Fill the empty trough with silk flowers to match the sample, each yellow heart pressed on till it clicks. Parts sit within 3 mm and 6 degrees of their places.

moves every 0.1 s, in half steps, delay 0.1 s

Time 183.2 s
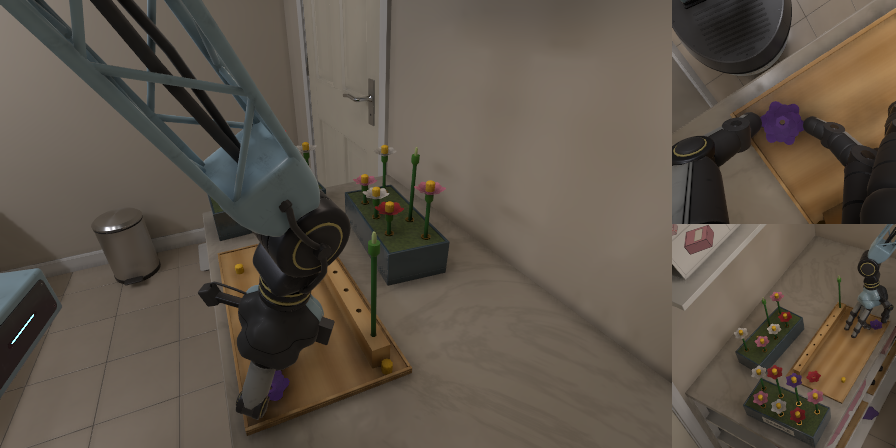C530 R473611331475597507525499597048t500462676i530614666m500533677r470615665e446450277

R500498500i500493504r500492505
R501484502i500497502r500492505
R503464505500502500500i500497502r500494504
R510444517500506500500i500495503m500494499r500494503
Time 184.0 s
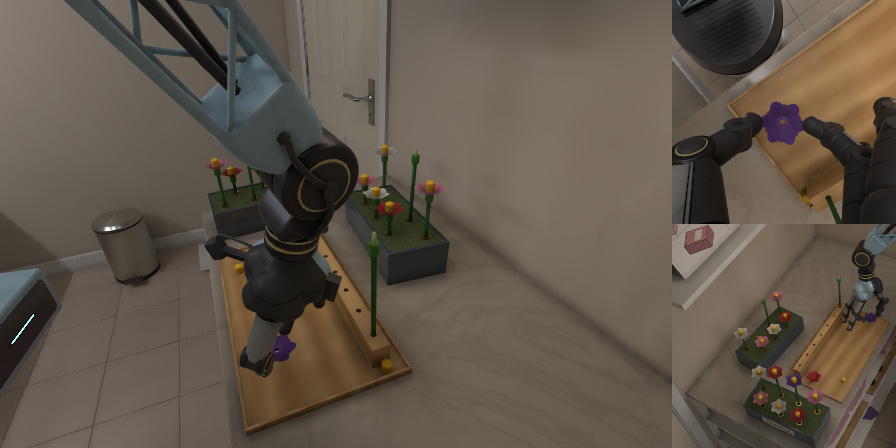C530 R479594340477597509533499594046t500463675i530606672m500532677r470600673e436442281

R554430565501516502500e506502514
R561436563501516502500t500505499i500497501
R570442561503516505500
R577448559503518505500
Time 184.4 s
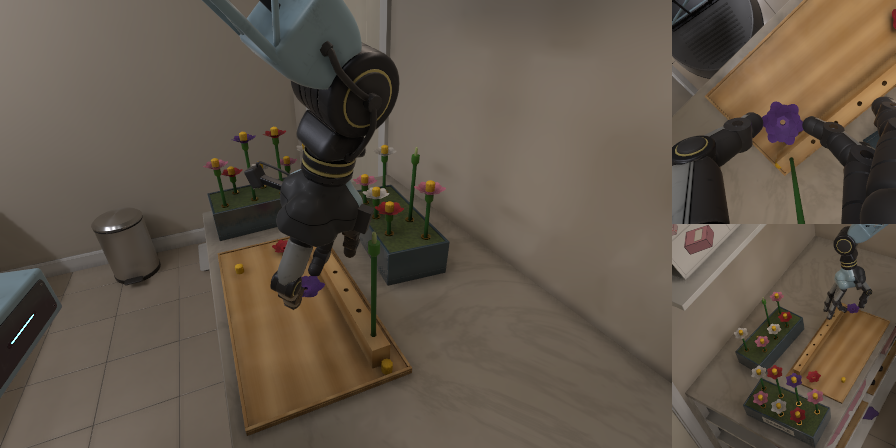C530 R491579354477596512544499590045t500464675i530602673m500532677r470600674e439444284

R582452556503516505500
R582452555505516505500
R584452555505516505500
R585454553505514504500
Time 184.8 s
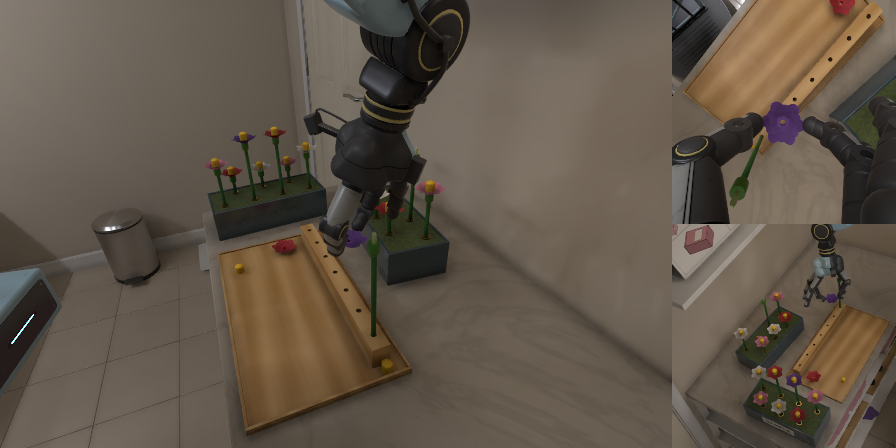C530 R509568366474595518555499584045t500464675i530601673m500532677r470600674e449450289

R584458555505512504500
R583466561505512505500
R580476569505510505500
R576488578507506506500
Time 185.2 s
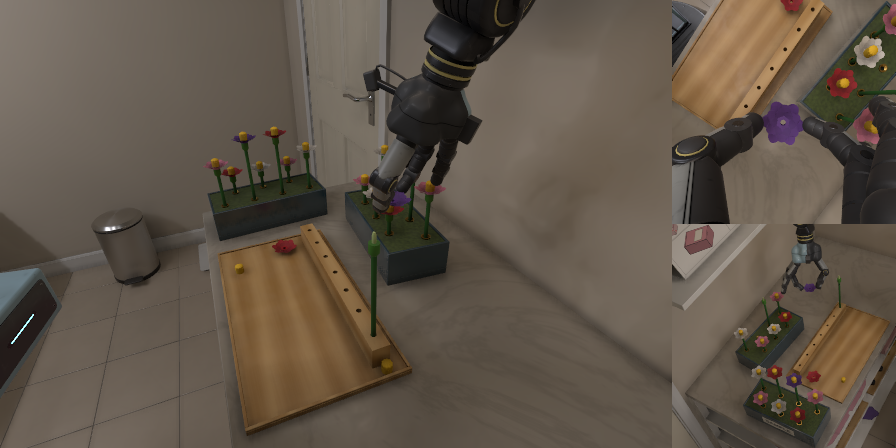C530 R527559379472593523562499578045t500464675i530601673m500532677r470600674e461461297

R570494584507504506500
R562492590505504504500
R552484594502504501500
R537474583499506498500
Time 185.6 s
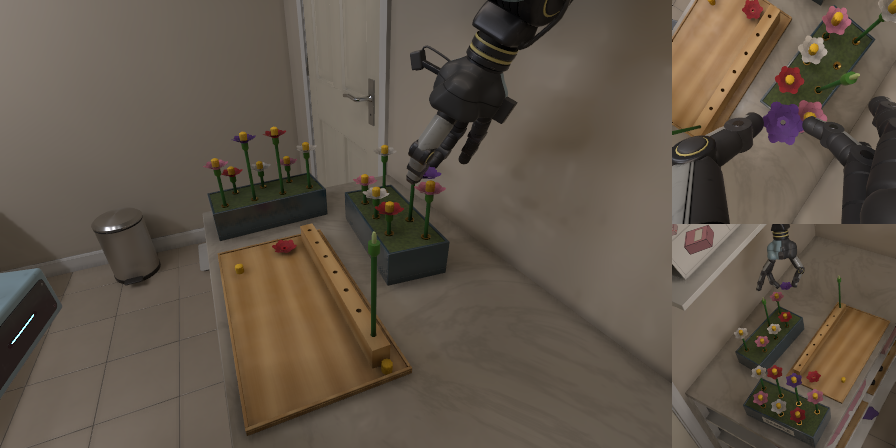C530 R542557397469591527565499576045t500464675i530601673m500532677r470600674e473477312

R524468569497506495500
R515468550498506493500
R509476534
R504488516
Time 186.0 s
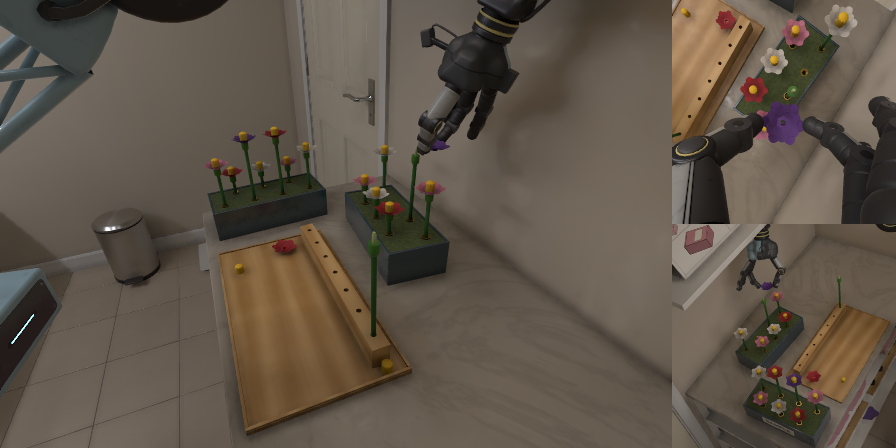C530 R547550411473593526568499574045t500464675i530601673m500532677r470600674e474482323

hold
hold
R489502509
R480506519
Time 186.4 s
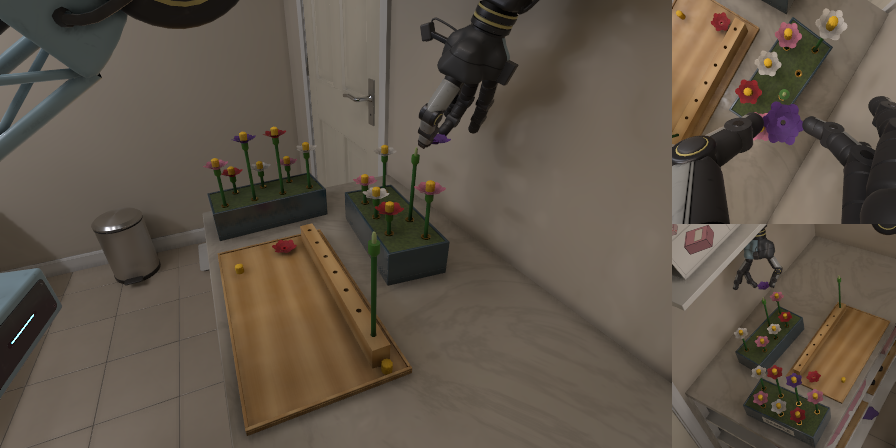C530 R547549412473593526568499574044t500464675i530601673m500532677r470600674e473482324

R477506523e496494501
R477506521e496494499
R481508517500502500500
R484508514
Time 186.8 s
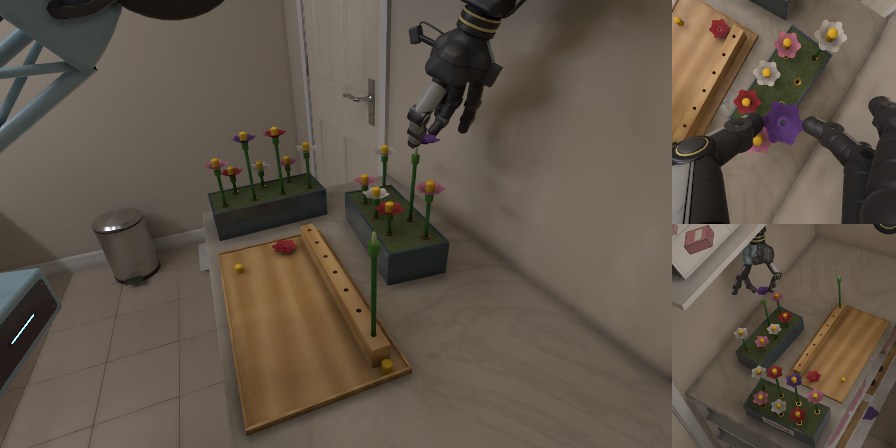C530 R542551417473593526568499573044t500464675i530601673m500532677r470600674e472481324

R491510508500500500500
R497512503
R498514499
R498516499t500503500i500499500m500496500
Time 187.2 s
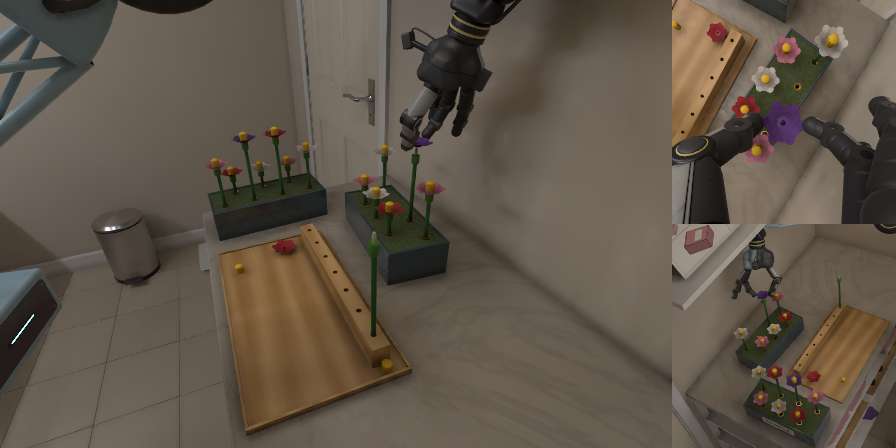C530 R540553418473593526568499573044t500464675i530601673m500532677r470600674e472480324

R500518500t500501500i500499500m500499500
R500516500t500500499i500501500m500499500
Rt500500499i500501500m500499500
Rt500501500
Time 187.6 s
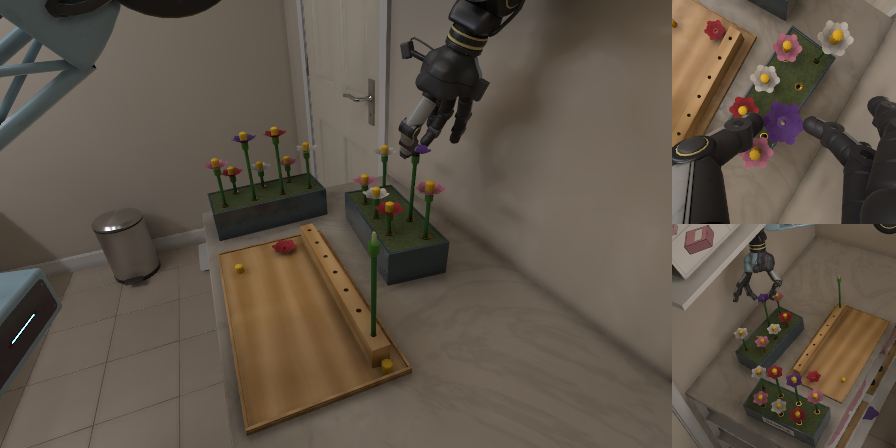C530 R540557418473593526568499573046t500464675i530601673m500533678r470600674e472481324

Rt500501500
R500500500m500499499
Rt500499500m500501499
Rt500496500m500504499
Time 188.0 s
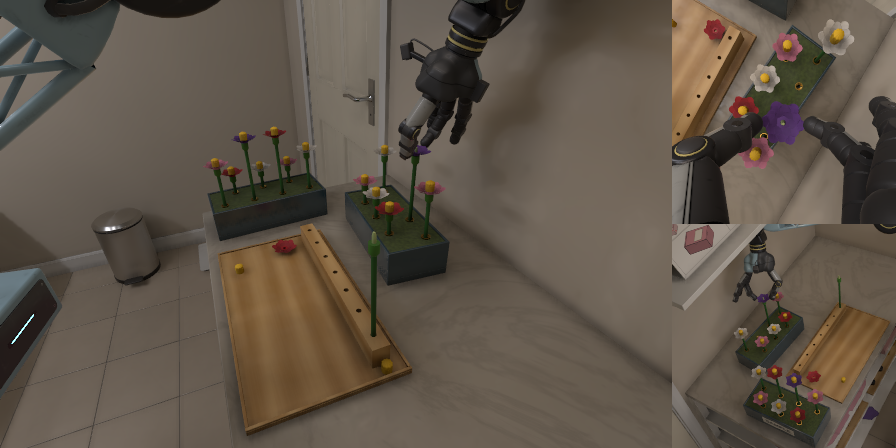C530 R540557418473593526568499573047t500463675i530601673m500533678r470600674e472481324

Rt500495500m500504499
Ri500501499m500503500r500502499
R500498500t500498501i500512493m500502501r500513493
R500484500t500499500i500515490m500503501r500518489
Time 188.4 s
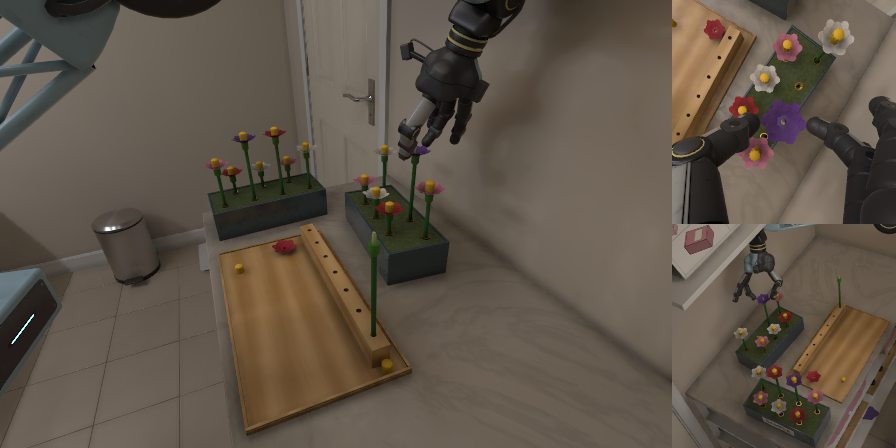C530 R540557418473593526568499573055t500459675i530602673m500537677r470601673e472481324

R500472500i500515490r500516489
R495468503501496502500t500499500i500512492r500512491
R490474506503492505500i500508494r500508494
R487488511506488508500i500505496
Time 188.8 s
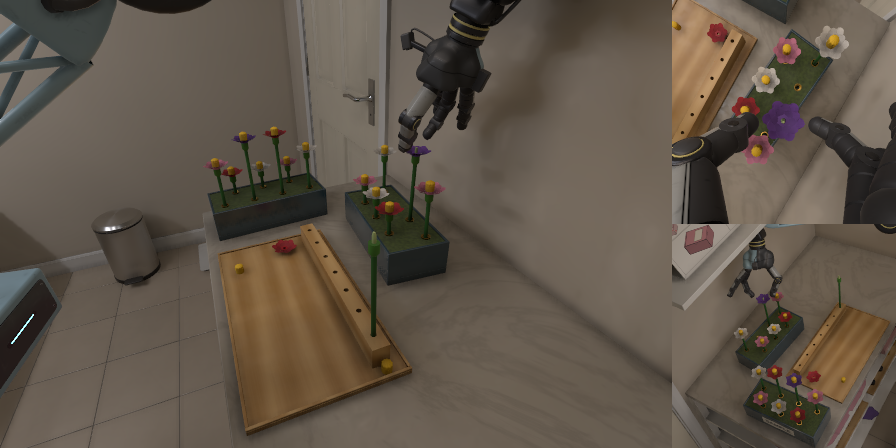C530 R540551419472592527567499575058t500458675i530621660m500540678r470621660e472481325

R480498513509484511500t500501500i500503497m500499500r500502498
R472510517511480513500t500505500m500495500
R463516521512474516500t500508500m500492500
R450526523510470517500t500511500m500489500
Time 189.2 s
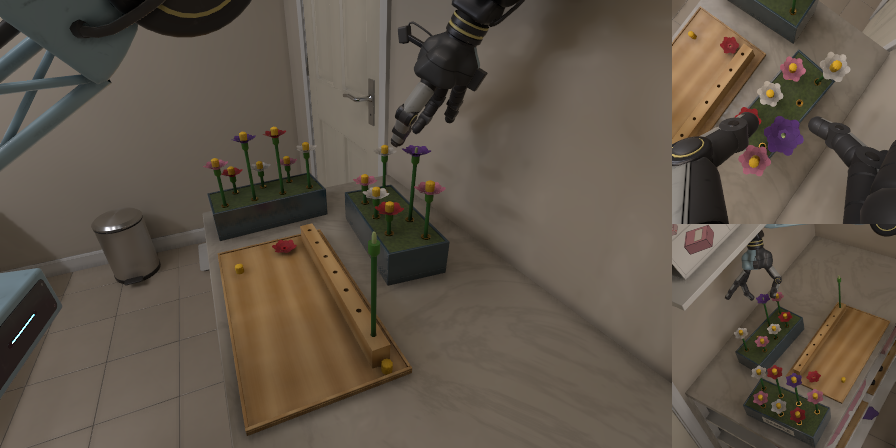C530 R534551422461588528556499583053t500460676i530624657m500537678r470622659e475487327

R441532518508470517500t500512500m500489500
R422532505504472509500t500509498i500498502m500487497r500501499
R408530488502474501500t500500501i500501500m500500501r500502498
R401532476500478494500t500500501m500500501e477440458
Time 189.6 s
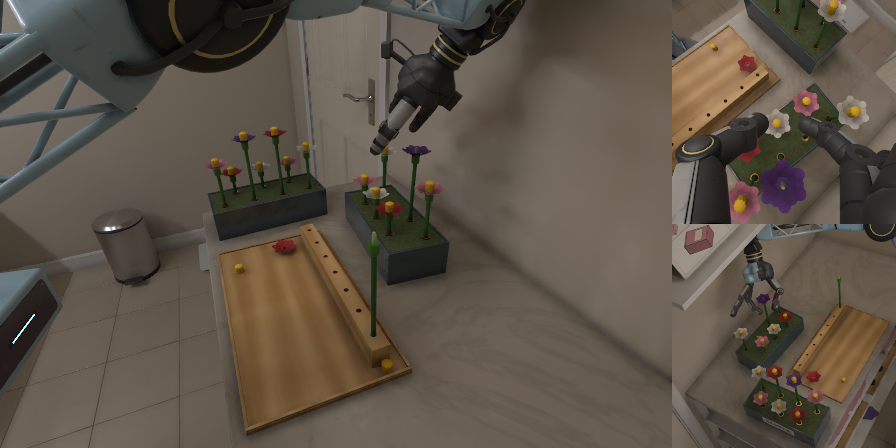C530 R519558425448582522537499593028t500472675i530624658m500523676r470622660e475486325

R404542471496480491500t500505499i500500501m500493498e472442459
R411552470496480491500t500519493i500494505m500472488r500499500
R412556473498478493500t500501500i500499500m500500501r500503497
R412556473499476496500t500496502i500503497m500510504r500505496
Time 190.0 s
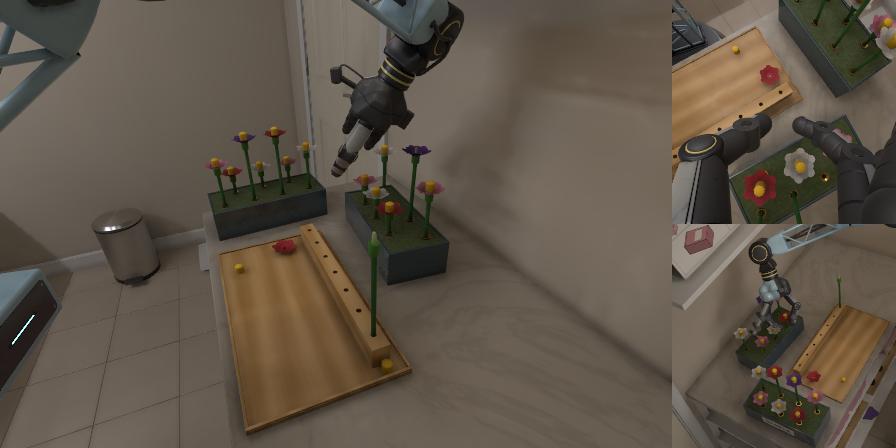C530 R499568419450586513522498598005t500480673i530620661m500509672r470619662e470475318

R413552471500476494500i500505496r500505496
R411550470498478491500i500505496r500505496
R411552470500478492500i500504496
R411554470500476492500i500502498
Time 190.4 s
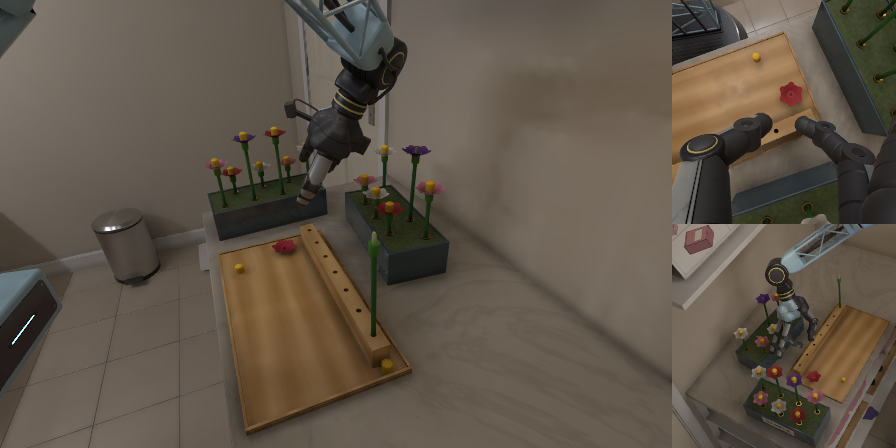C530 R479580413453588504504498600027t500474676i530623659m500524678r470624658e465469316

R413554469500476492500i500502498e484482498
R413554471500478492500i500504497
R416554472500478492500
R424548476502480494500i500502498
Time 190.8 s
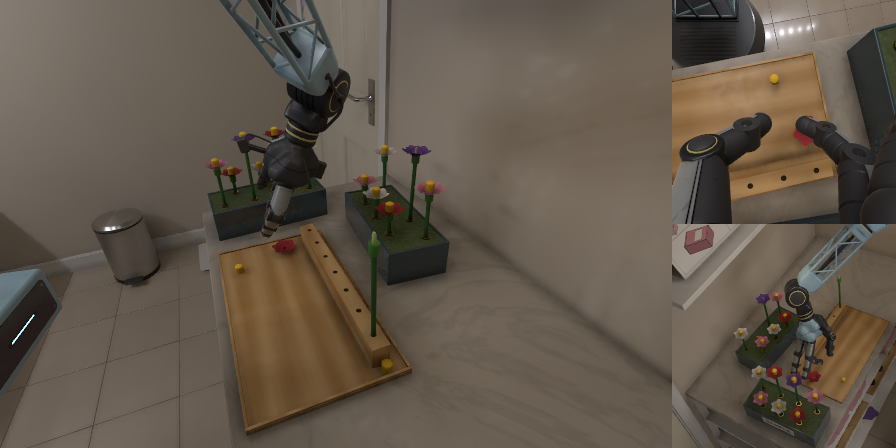C530 R460593406459591496486498599027t500473676i530624658m500524678r470625657e461465317

R435542479502484494500
R454532485501488496500
R469522491501492498500
R487510496
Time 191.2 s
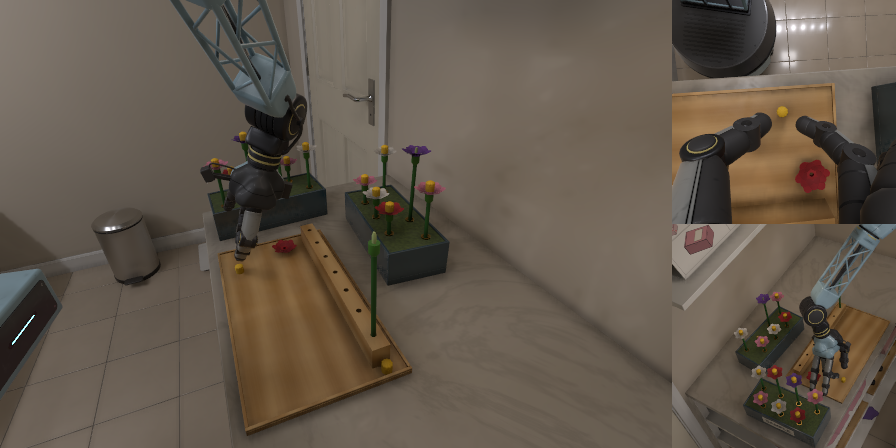C530 R448601402463593493475498597027t500473676i530625656m500524678r470625657e459464319

hold
hold
R500500500
R500502500
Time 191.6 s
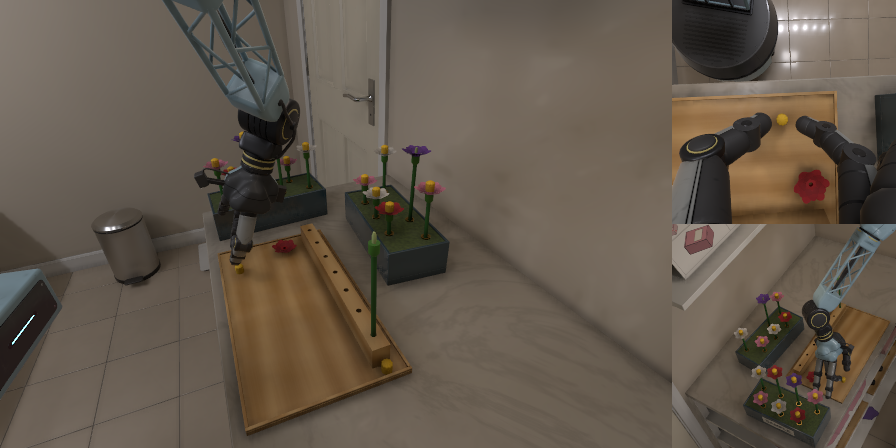C530 R447602402463593492474498597027t500473676i530625657m500524678r470625657e459463319

R500510500
R500520500
R498530499
R498534499
